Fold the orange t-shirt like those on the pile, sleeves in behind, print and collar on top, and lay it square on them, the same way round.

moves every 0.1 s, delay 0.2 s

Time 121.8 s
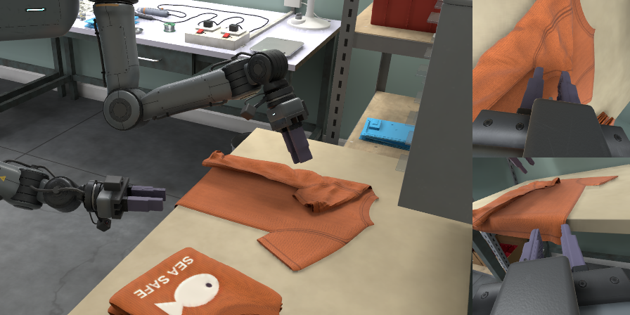C528 R468657489600500497497500400029e335618477 L543637501539583460527448419024e441626538

hold
hold
hold
hold
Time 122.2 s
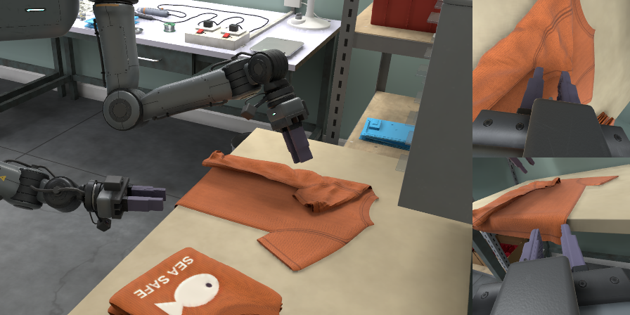C528 R468657489600500497497500400029e335618477 L543637501539583460527448419024e441626537

L500500497
R500500500500501500500 L500500494501499500500
R500500499500502500500 L501500491502499501500
R500500500500502500500 L500500489503499501500
R501501500500502500500 L500500486503499500500
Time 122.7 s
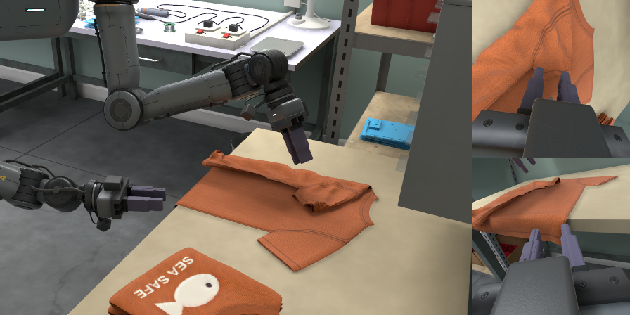C528 R468657489600500497497500400029e335619478 L543637500539583461527449419024e442626539

R500501500500502500500 L500501484504499500500
R500501500500503500500 L500501483504498501500
R501501499500503500500 L500500481504498501500
R501501499500503500500 L500501479505498501500
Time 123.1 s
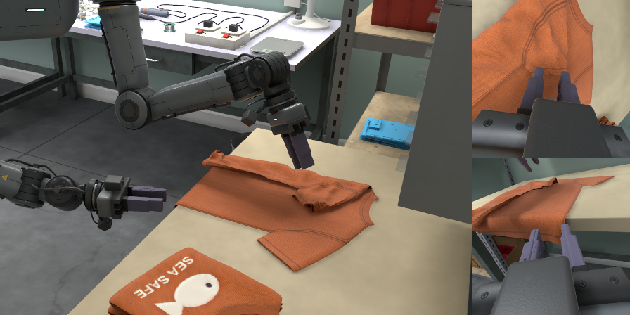C528 R468657489600500494494500400029e335619479 L543637494539585466529453416024e448628546

R501500499500504500500 L499502477505498502500
R501501500500504500500 L498501476506498502500
R500501500500504500500 L498501476506498501500
R500501499500505500500 L499501475506497501500
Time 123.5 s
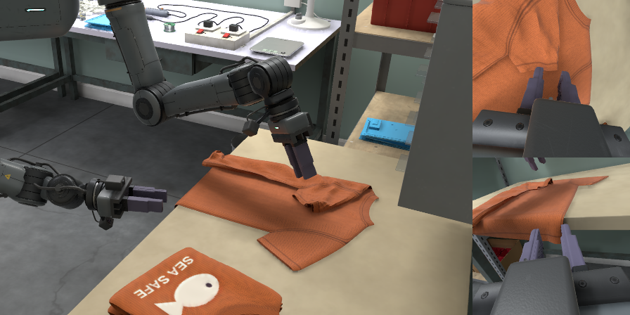C528 R468657488599500488488500401029e335621481 L543638485538589474533460414024e458626550

R501501500500505500500 L498502475506497502500
R502501500500505500500 L498502475506498502500
R502501500500504500500 L497502475507498501500
R501501500500504500500 L496502475507497501500
